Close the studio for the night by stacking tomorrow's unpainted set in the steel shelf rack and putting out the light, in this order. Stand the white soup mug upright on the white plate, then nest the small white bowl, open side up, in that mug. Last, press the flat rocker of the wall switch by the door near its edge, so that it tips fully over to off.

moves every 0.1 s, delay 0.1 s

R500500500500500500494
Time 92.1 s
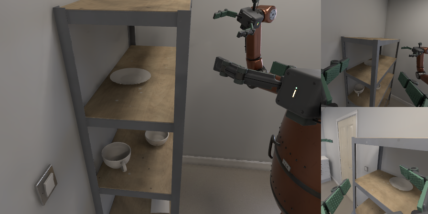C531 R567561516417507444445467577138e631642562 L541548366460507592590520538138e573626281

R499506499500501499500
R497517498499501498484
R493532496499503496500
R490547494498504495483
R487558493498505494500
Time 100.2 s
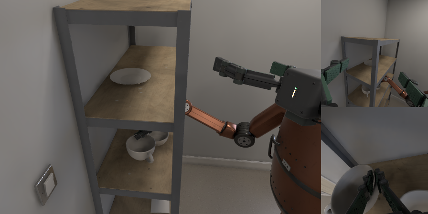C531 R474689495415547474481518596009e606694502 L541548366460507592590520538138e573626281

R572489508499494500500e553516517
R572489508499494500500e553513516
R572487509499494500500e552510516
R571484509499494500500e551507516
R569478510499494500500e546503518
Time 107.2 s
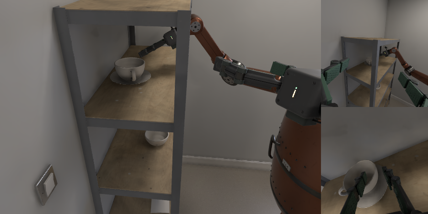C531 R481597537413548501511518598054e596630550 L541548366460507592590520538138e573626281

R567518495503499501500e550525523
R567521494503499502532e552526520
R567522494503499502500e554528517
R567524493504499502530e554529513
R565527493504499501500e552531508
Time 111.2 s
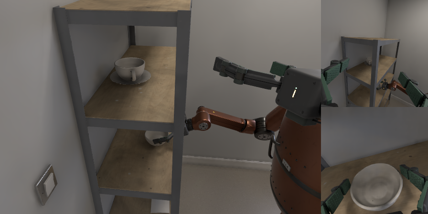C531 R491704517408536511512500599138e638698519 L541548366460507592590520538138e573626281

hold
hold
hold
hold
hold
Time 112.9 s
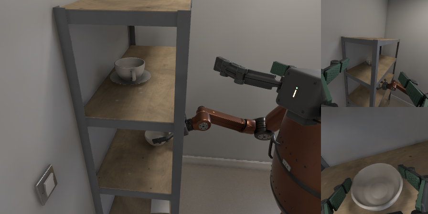C531 R491704517408536511512500599130e638698519 L541547366460507592590520538138e573626281

R518464499
R529455499500497500500
R540452499500496500500
R548452499500494501500
R552451498500493501500
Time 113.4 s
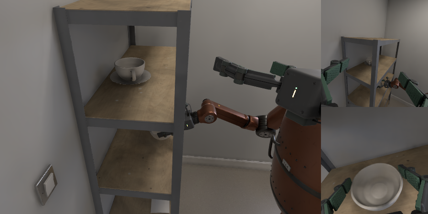C531 R499691517408537509510500600130e642696523 L541548366460507592590520538138e573626281

R555451498500493501500
R555451498500493500500
R555452498500493500500e538473532
R554452498500493500500
R554451498500493501500
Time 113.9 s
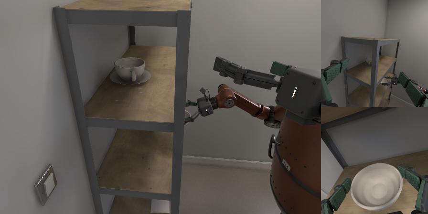C531 R521672516407537500500500600130e658688535 L541548366460507592590520538138e573626281

R553449499500493501500
R550447499500492501500
R546444500500492500500
R541440501500492500500
R532435503500491500500
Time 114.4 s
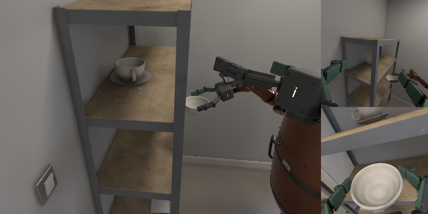C531 R543651515407537490490500599130e672675545 L541548366460507592590520538138e573626281

R523432505500491501500
R508430508500491501500
R495430510500491501500
R480432512500492501500
R469436514500494501500
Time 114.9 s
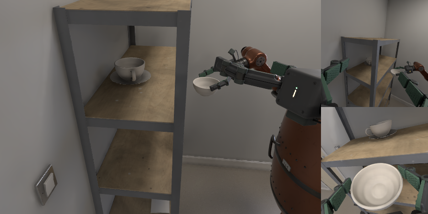C531 R551624517410537479477500597130e669659556 L541547366460507592590520538138e573626281

R458443515500496501500
R451450517500497501500
R445456518
R442462519
R439466519500500502500
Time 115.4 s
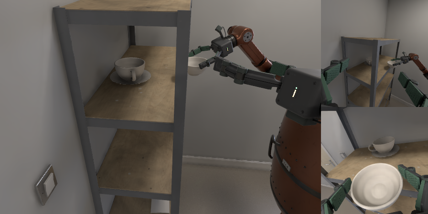C531 R534602523412538472470500595130e651636566 L541548366460507591590520538138e573626281

R439469518
R442473517
R447476515
R458482512
R470487508
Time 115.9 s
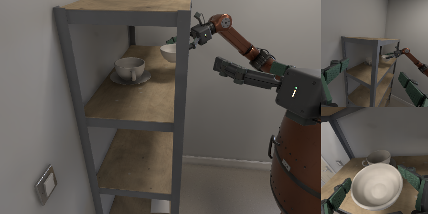C531 R510589531412537471469500595130e634620566 L541548366460507591590520538138e573626281

R483493504
hold
hold
hold
hold
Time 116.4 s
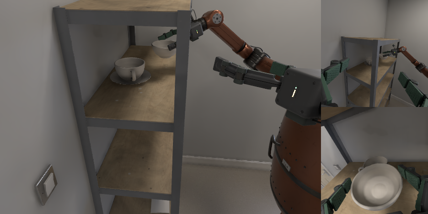C531 R502586534411536472470500595130e626618565 L541548366460507592590520538138e573626281

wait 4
R491499496
R480499492
R464499487500500499500
R453499483501500499500
R444499480
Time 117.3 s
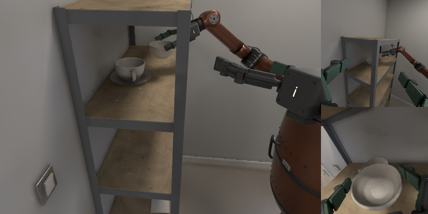C531 R497586532411537471469500595130e621618563 L541547366460507591590520538138e573626281

R439499478
R437501477501500500500
R439505478
R449514481
R461524486
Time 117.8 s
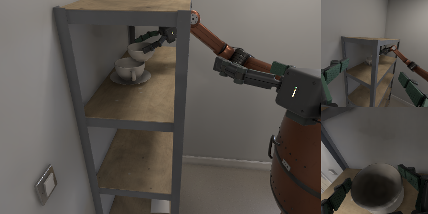C531 R472587524412538471468500595130e598615553 L541548366460507591590520538138e573626281

R476531492e487518489
R487532496e496522495
R495528499
R499520499
R501512499
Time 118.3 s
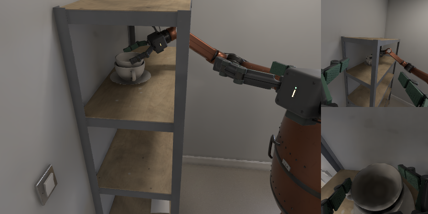C531 R461598521412538472469499595130e591621548 L541548366460507592590520538138e573626281

hold
hold
hold
R500500500501500500510
hold
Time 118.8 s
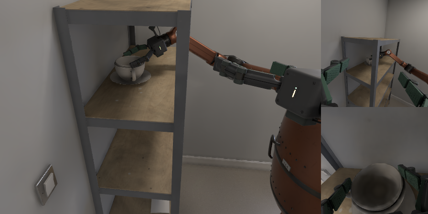C531 R461601520412538472469499595130e592623548 L541548366460507592590520538138e573626281

hold
hold
hold
hold
R507494503 L492507500500498499494
R515487505 L483516501499495497482
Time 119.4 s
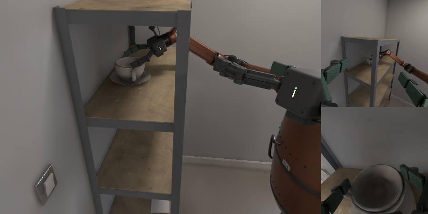C531 R461602521412538472469498595138e592623548 L541548366460507592590520538138e573626281

R527481508 L469527502498492495500
R538480509 L460535502498490494473
R549483510 L452542502497488493500
R556488510 L448546502497486492476
R560490510 L446548502497485492500e505513499
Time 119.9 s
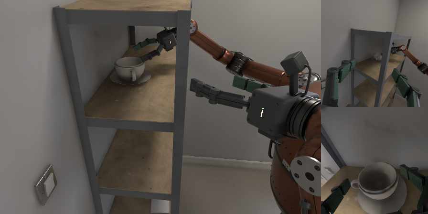C531 R474595524412538472469498595138e600620554 L526560367450513586586515548103e575631280

R561491509 L445548502497485492480
R557493507 L445548502497485492500
R549494506 L444548501497485492476
R538495505 L445549501497485492500
R527496504 L445549501497485492478
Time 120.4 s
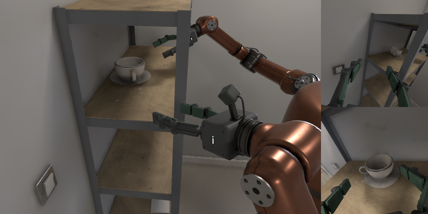C531 R497592526412538472470498595138e621619563 L503580369436523573576508565069e576635280

R516498502 L445549502497485492500
L444548502497485491478e486502512
L444548502497485491500e483502515
L445548502497485491481e480504519
L445548501497485492500
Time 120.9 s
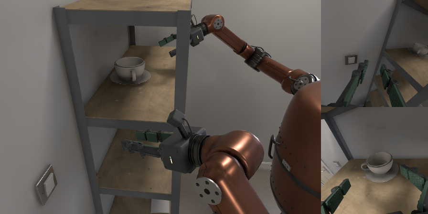C531 R503591527412538472469498595138e628617565 L480601370426535557562503579038e572636284

L445548502497485492479
L445548502497484493500
L445548502498484493481
L446549502498483493500
L447548502498483494500
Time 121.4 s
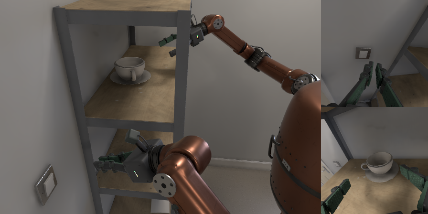C531 R503591527412538472469498595138e628617565 L457621372420545539544500590007e564638294

L450544502498483495500
L455540502499484497500
L465531502499486498500
L475523502500489499500
L486512501500493500500
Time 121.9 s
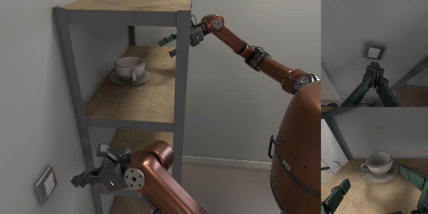C531 R503591527412538472469498595138e628617565 L439638373416551520523500597000e555640307

hold
hold
hold
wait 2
L491500502
L480501503
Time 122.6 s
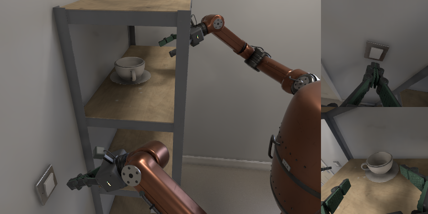C531 R503591527412538472469498595138e628617565 L436640374416551516519500598000e553641310

L469501506
L465502507
L468500506
L474500504
L481500502
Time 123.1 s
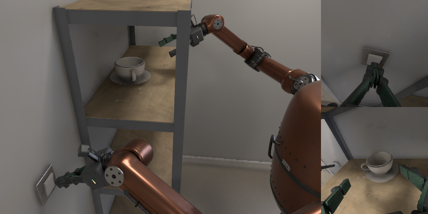C531 R502591527412538472469498595138e628617565 L425641376416551517519500598000e549637319

L485500501
hold
L493500500
hold
hold
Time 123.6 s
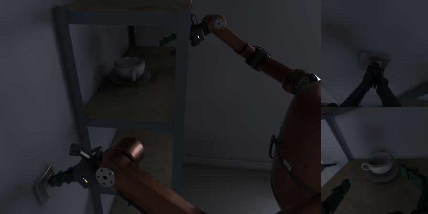C531 R503591527412538472469498595138e628617565 L421641377416551516519500598000e547635323

R498501500
hold
L498499499
L507498498
L521494497500500501526e509510484
L538490495
R502498499 L551485493500500500540
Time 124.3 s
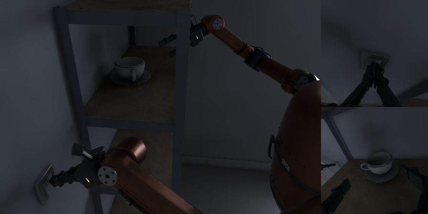C531 R502591527412538472469499595138e628617565 L424640377416551516519500598002e547636321

L558482492500500500540
L558482493500500499540
L554484493500500499540
L546486494500500499540
L535489495500500499540
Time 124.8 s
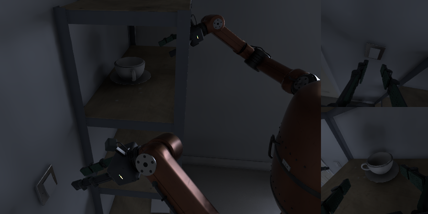C531 R503591527412538472469498595138e628617565 L446633373415550516519500598045e555639307

L523493497500500499540
L512496499500500499540
L505499500500500500540
L501500500500500500540
L500500499500500500540
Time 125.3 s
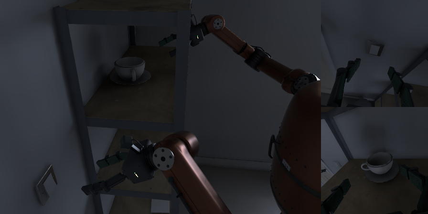C531 R503591527412538472469498595138e628617565 L454631372415551516519500598085e558639301

L500500499500500500540
L501500500500500500535
hold
hold
hold
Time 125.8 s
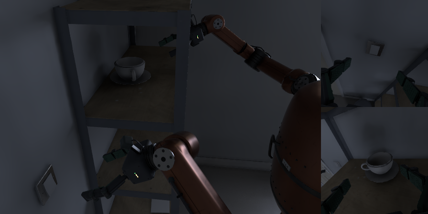C531 R503591527412538472469498595138e628617565 L454631372415551516519500598134e558639301

hold
hold
hold
hold
hold
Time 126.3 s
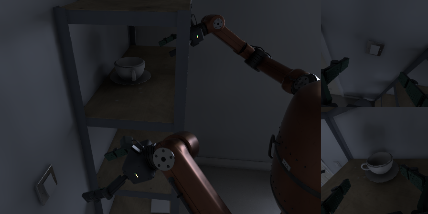C531 R503591527412538472469498595138e628617565 L454631372415551516519500598138e558639301

hold
hold
hold
hold
hold
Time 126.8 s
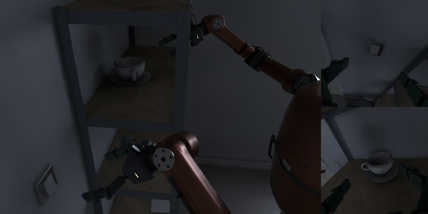C531 R503591527412538472469498595138e628617565 L454631372415551516519500598138e558639301

done
